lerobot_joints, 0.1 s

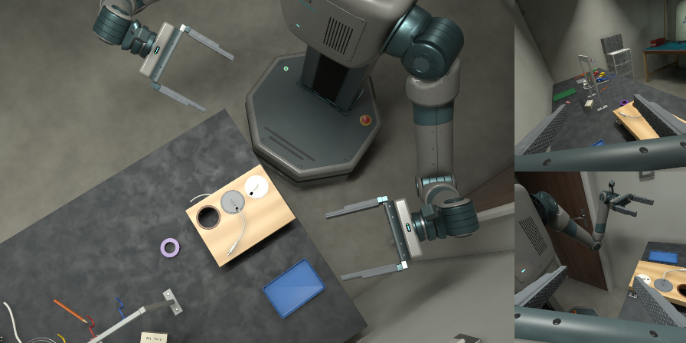R joints 35 45 -10 131 -57 83 -11, 386 -139 307, -20 90 -40, 95 7 -32, 128. L joints 17 30 32 134 83 -85 160, 539 314 310, 73 -65 -22, -68 -72 -11, 128. Torso joints 669. Base. Camera 696 214 1365, -18 -13 -98, -58 82 -1
{"right_j1.pos": 34.6, "right_j2.pos": 45.5, "right_j3.pos": -9.6, "right_j4.pos": 131.2, "right_j5.pos": -57.5, "right_j6.pos": 82.5, "right_j7.pos": -10.9, "right_grip.pos": 100, "left_j1.pos": 16.5, "left_j2.pos": 29.8, "left_j3.pos": 31.5, "left_j4.pos": 133.7, "left_j5.pos": 83.0, "left_j6.pos": -85.5, "left_j7.pos": 159.9, "left_grip.pos": 100, "t1.pos": 668.5, "forward.pos": 0.0, "left.pos": 0.0, "turn_left.pos": 0.0}

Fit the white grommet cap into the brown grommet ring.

{"right_j1.pos": 34.5, "right_j2.pos": 45.6, "right_j3.pos": -9.4, "right_j4.pos": 131.7, "right_j5.pos": -57.5, "right_j6.pos": 82.3, "right_j7.pos": -10.7, "right_grip.pos": 100, "left_j1.pos": 16.4, "left_j2.pos": 29.8, "left_j3.pos": 31.8, "left_j4.pos": 133.9, "left_j5.pos": 83.3, "left_j6.pos": -85.5, "left_j7.pos": 160.0, "left_grip.pos": 100, "t1.pos": 668.5, "forward.pos": 11.7, "left.pos": -11.2, "turn_left.pos": 2.5}
